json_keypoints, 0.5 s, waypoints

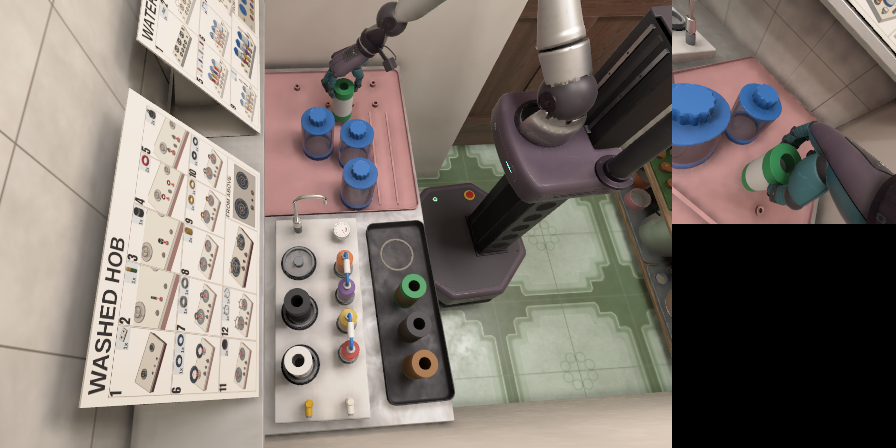R 507 -254 940, 0 0 -100, 100 8 0, 50, tips 15 14 124, 24 79 125, 6 79 125, -10 40 63, -21 40 58. Base. Camera 673 526 1881, -8 -37 -92, -99 14 3
{"arm": {"points": [507.4, -253.9, 1060.4, 472.6, -256.7, 940.5, 542.0, -251.1, 940.4], "thumb": [15.0, 14.0, 124.2], "index": [23.8, 78.9, 125.4], "middle": [6.3, 78.5, 125.1], "ring": [-10.0, 40.4, 63.5], "little": [-20.9, 39.6, 57.5]}, "base": [0.0, 0.0, 0.000]}

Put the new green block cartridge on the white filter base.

{"arm": {"points": [514.6, -195.5, 1184.4, 487.4, -198.0, 1064.5, 541.6, -193.2, 1064.4], "thumb": [17.0, 43.7, 117.2], "index": [22.8, 63.1, 122.5], "middle": [6.2, 63.8, 121.2], "ring": [-9.9, 40.3, 58.7], "little": [-20.6, 39.5, 53.7]}}
